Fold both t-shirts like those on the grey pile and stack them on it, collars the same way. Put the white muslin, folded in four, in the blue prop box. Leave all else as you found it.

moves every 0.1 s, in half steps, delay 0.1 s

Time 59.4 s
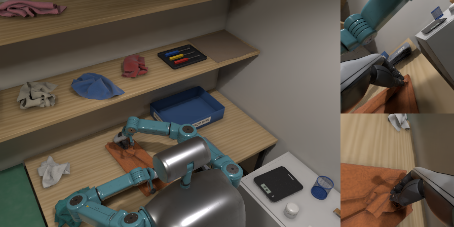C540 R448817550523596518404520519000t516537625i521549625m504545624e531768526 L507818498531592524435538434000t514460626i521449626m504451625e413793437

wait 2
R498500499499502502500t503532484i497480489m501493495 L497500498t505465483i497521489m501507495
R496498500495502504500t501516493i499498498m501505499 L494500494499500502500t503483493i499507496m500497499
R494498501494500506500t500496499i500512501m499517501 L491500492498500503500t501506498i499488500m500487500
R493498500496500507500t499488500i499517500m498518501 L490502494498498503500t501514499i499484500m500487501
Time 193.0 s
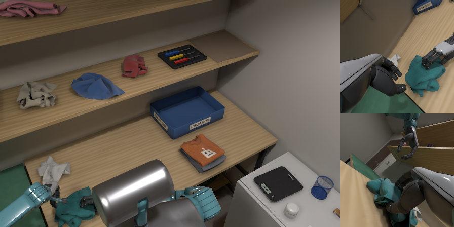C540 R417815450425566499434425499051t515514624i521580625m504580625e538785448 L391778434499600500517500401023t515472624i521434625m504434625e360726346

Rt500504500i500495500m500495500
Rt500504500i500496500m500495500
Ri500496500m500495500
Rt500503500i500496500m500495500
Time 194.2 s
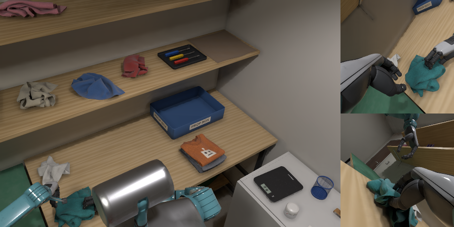C540 R417815450425566499434425499020t516528624i521564625m504561625e538785448 L391778434499600500517500401023t515472624i521434625m504434625e360726346

Rt500505500i500496500m500495500
Rt500505500i500496500m500494500
Rt500505500i500496500m500494500
Rt500505500i500496500m500494499
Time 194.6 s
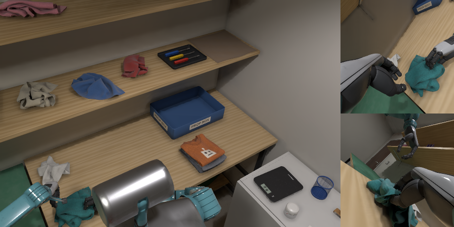C540 R417815450425566499434425499009t516533625i521559625m504555626e538785448 L391778434499600500517500401023t515472624i521434625m504434625e360726346

Rt500506500i500495500m500494499
Rt500506499i500495500m500494499
Rt500506499i500494500m500494499
Rt500503499i500493499
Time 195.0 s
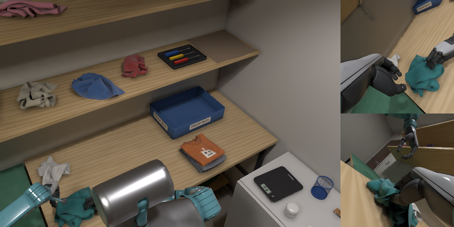C540 R417815450425566499434425499004t515535625i521556626m504552627e538785448 L391778434499600500517500401023t515472624i521434625m504434625e360726346

Ri500491498m500497498
Rt501513496i500492497m501495497
Rt503527491i499485494m501491495
Rt505538483i497479489m501486492
Rt505540481i496477488m501485492
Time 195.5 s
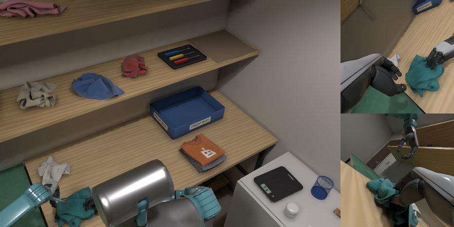C540 R417815450425566499434425499003t515534626i522552626m504551627e538785448 L391778434499600500517500401023t515472624i521434625m504434625e360726346

Rm501484491
hold
hold
hold
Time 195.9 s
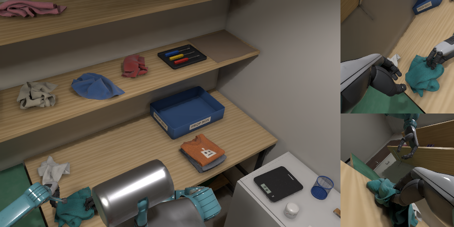C540 R417815450425566499434425499002t514534626i522551626m503552627e538785448 L391778434499600500517500401023t515472624i521434625m504434625e360726346

Ri497477488
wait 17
R503486502
R507474504
R508468505
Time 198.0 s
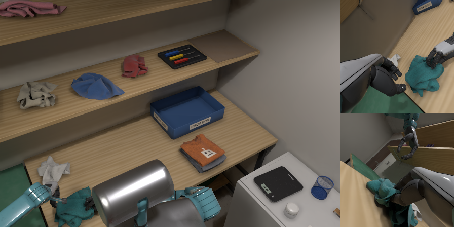C540 R417814450425566499434425499002t514534625i521551626m502551627e539785449 L391778434499600500517500401023t515472624i521434625m504434625e360726346

R510466504
R508462505
R508460505
R510460506
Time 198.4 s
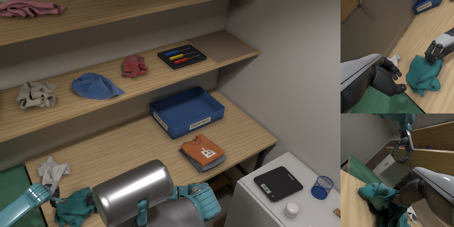C540 R419806451425566499434425499002t514534625i521551626m502551627e542782452 L391778434499600500517500401023t515472624i521434625m504434625e360726346

R513460506
R515456507
R515454507500502500500
R514454509
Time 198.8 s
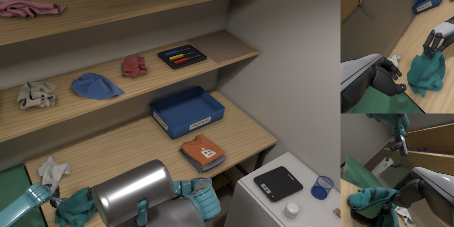C540 R422797452425566499434425499002t514534625i521551626m502551627e545778455 L391778434499600500517500401023t515472624i521434625m504434625e360726346

R514452509498504499500
R516452508499504497500
R517452506501504498500
R516448508501504498500e514472519
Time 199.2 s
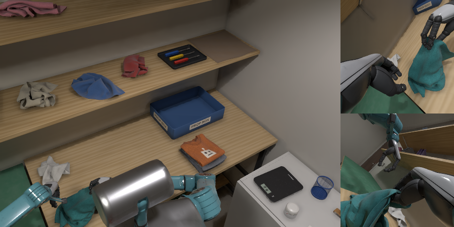C540 R425787454426567500433426501002t514534625i521551626m502551627e549774458 L391778434499600500517500401023t515472624i521434625m504434625e360726346

R518448509499504497500e516470520
R518448509498504499500e515470517
R520448510500504500500
R520448510501504498500
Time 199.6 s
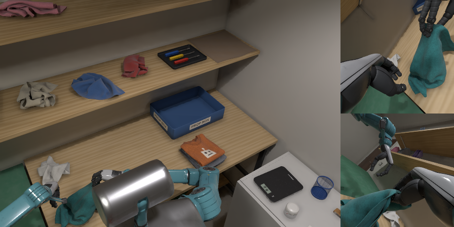C540 R429776456427568503432427503002t514534625i521551626m502551627e552768462 L391778434499600500517500401023t515472624i521434625m504434625e360726346

R520448510499506497500
R519446512
R520446510500504500500
R521446511501504498500
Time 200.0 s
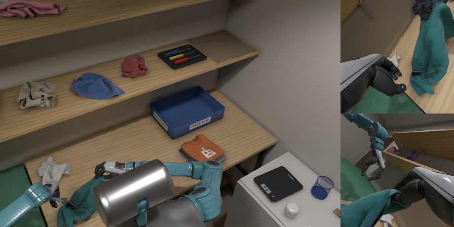C540 R433765458428569505431427505002t514534625i521551626m502551627e555762465 L391778434499600500517500401023t515472624i521434625m504434625e360726346

R521448511499506497500
R520448513498506499500
R521448511500506500500
R523446512500506500500
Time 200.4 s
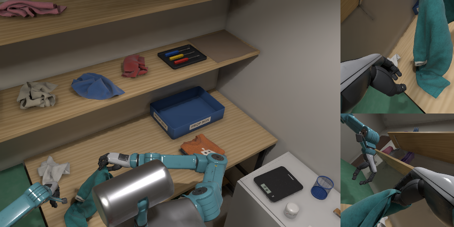C540 R438754461429570508431428508002t514534625i521551626m502551627e558754468 L391778434499600500517500401023t515472624i521434625m504434625e360726346

R523448512500506500500
R521450511500506500500
R520448513500506500500
R522450514500504500500
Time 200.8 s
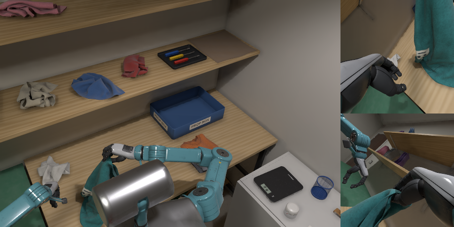C540 R442743464429570511431428511002t514534625i521551626m502551627e562747469 L391778434499600500517500401023t515472624i521434625m504434625e360726346

R522450514500504500500
R523452512500506500500e518462502
R521454511500506500500
R520454513500506500500
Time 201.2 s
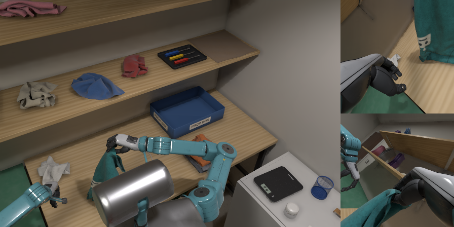C540 R447732467430570514432428514002t514534625i521551626m502551627e565740470 L391778434499600500517500401023t515472624i521434625m504434625e360726346

R520454513500506500500
R520456513500504500500
R520458513500504500500
R520460513500504500500
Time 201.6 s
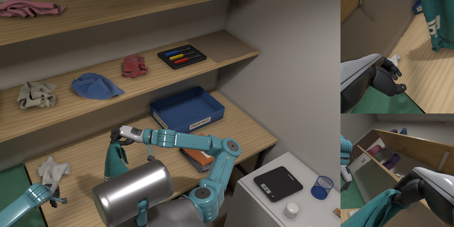C540 R452722469430570517432428516002t513534625i521551626m502551627e568734469 L391778434499600500517500401023t515472624i521434625m504434625e360726346

R519462512500506500500
R519462512
R517464511500504500500
R517466511500504500500
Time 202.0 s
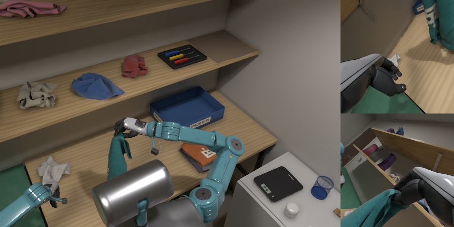C540 R456714472431570519433428519002t513534625i521551626m502551627e570729469 L391778434499600500517500401023t515472624i521434625m504434625e360726346

R516468512500504500500
R514470511500504500500
R514474509
R508484505500502500500
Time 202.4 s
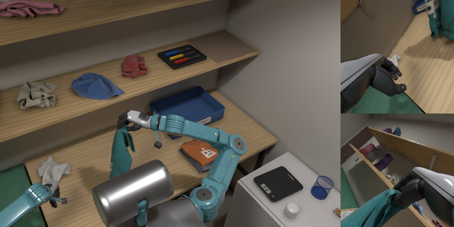C540 R459707474432570521433429521002t513534625i521551626m502551627e571726468 L391778434499600500517500401023t515472624i521434625m504434625e360726346

R503494502
hold
hold
hold
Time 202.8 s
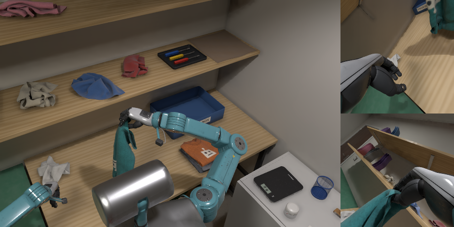C540 R460705475432570522433429521002t513534625i521551626m502551627e572726468 L391778434499600500517500401023t515472624i521434625m504434625e360726346

hold
hold
hold
hold
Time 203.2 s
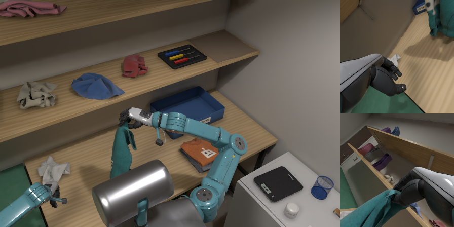C540 R460705475432570522433429521002t513534625i521551626m502551627e572726468 L391778434499600500517500401023t515472624i521434625m504434625e360726346

hold
hold
hold
hold
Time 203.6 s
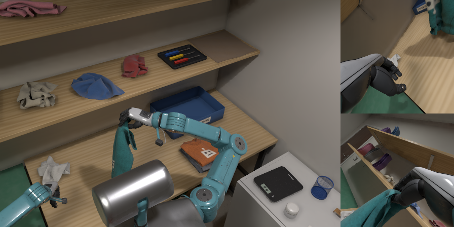C540 R460705475432570522433429521002t513534625i521551626m502551627e572726468 L391778434499600500517500401023t515472624i521434625m504434625e360726346

hold
hold
hold
hold
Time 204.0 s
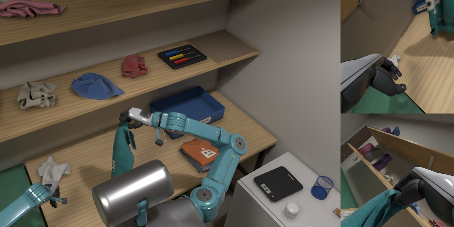C540 R460705475432570522433429521002t513534625i521551626m502551627e572726468 L391778434499600500517500401023t515472624i521434625m504434625e360726346

hold
hold
hold
hold
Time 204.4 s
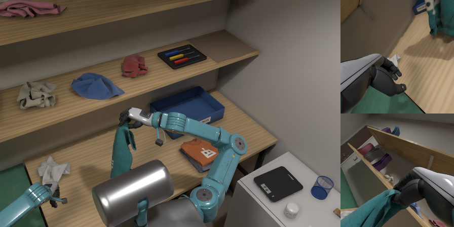C540 R460705475432570522433429521002t513534625i521551626m502551627e572726468 L391778434499600500517500401023t515472624i521434625m504434625e360726346

hold
hold
hold
hold
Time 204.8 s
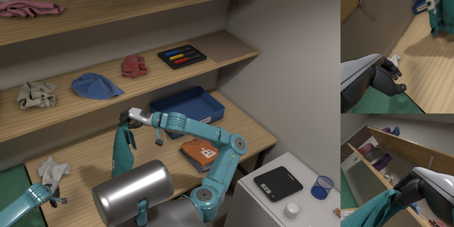C540 R460705475432570522433429521002t513534625i521551626m502551627e572726468 L391778434499600500517500401023t515472624i521434625m504434625e360726346

hold
hold
hold
hold
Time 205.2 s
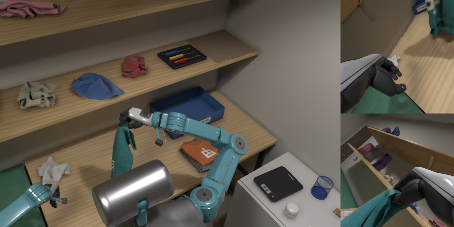C540 R460705475432570522433429521002t513534625i521551626m502551627e572726468 L391778434499600500517500401023t515472624i521434625m504434625e360726346

hold
hold
hold
hold
hold
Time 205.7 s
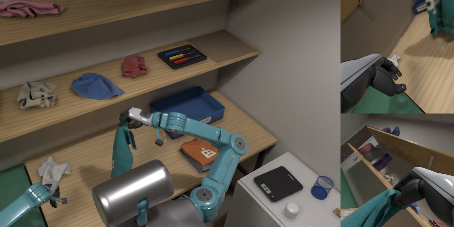C540 R460705475432570522433429521002t513534625i521551626m502551627e572726468 L391778434499600500517500401023t515472624i521434625m504434625e360726346

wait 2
B500497500
B500487500
B501474500
B502460500
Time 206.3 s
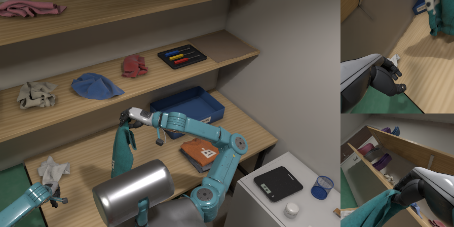C540 R461705476432570522433429521002t513534625i521551626m502551627e574726469 L393778435500600500517500401023t515472624i521434625m504434625e362726347

B502450499
B502444499
B502441500
B502442500
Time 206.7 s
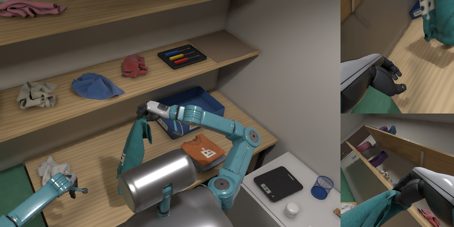C540 R479705488432570522433429521002t513534625i521551626m502551627e591726481 L410778447500600500517500401023t515472624i521434625m504434625e379726359

B501448500
B501458500
B501470500
B501483500
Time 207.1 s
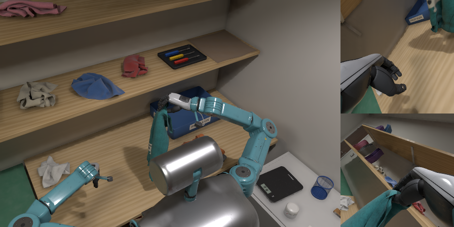C540 R499705502432570522433428521002t513534625i521551626m502552627e610726494 L430777461499600500517500401023t515472624i521434625m504434625e398726372

hold
hold
hold
hold
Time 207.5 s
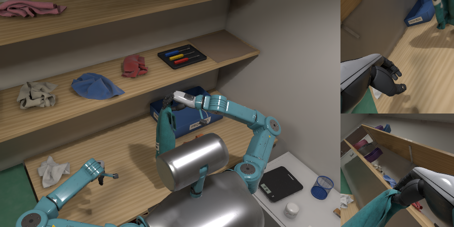C540 R502705504432570522433429521002t513534625i521551626m502552627e614726496 L433778463499600500517500401023t515472624i521434625m504434625e402726375

hold
hold
hold
hold
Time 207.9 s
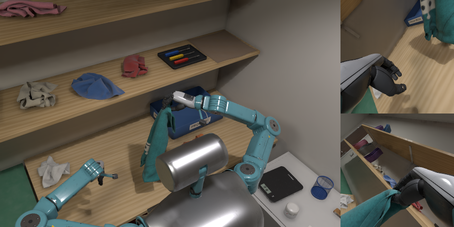C540 R502705504432570522433429521002t513534625i521551626m502551627e613726496 L433778463499600500517500401023t515472624i521434625m504434625e402726374

hold
hold
R493500493499504497500
R487498487498510496500
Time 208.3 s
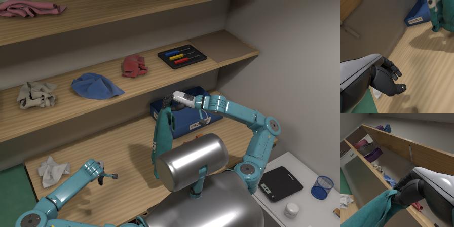C540 R502705504432570522433429521002t513534625i521551626m502551627e613726496 L433778463499600500517500401023t515472624i521434625m504434625e402726374

R483498482498512496500
R483496482498512496500
R482496479498514496500
R482496479498516496500
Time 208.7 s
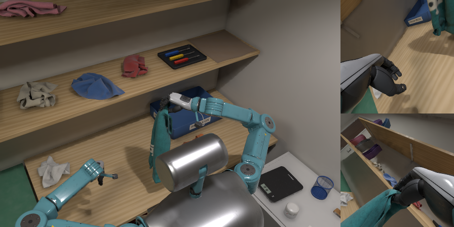C540 R499705501436572525433431527002t513534625i521551626m502552627e607724499 L433778463499600500517500401023t515472624i521434625m504434625e402726375

R480498480498516496500
R480496480497516493500
R482494479497516493500
R482496479499518494500
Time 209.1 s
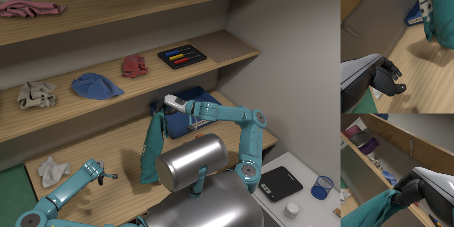C540 R495704497442575531434434536002t513534625i521550625m502552627e597720502 L433778463499600500517500401023t515472624i521434625m504434625e402726375

R483498482498518496500
R483498482496518495500
R485498483497520493500
R485498486497520493500
